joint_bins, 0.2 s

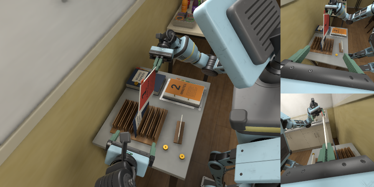R joints 58 29 -9 100 -71 84 -49, 497 -147 280, 0 98 -18, 100 0 0, 3. L joints 63 59 -10 115 -64 82 -46, 437 249 333, 16 -83 -54, -98 -6 -20, 110. Torso joints 435. Base. Camera 282 510 900, 28 -60 -75, -93 -36 -6

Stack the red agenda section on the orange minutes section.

112 125 149 139 147 113 142 0 128 128 128 129 128 128 129 255 128 128 128 128
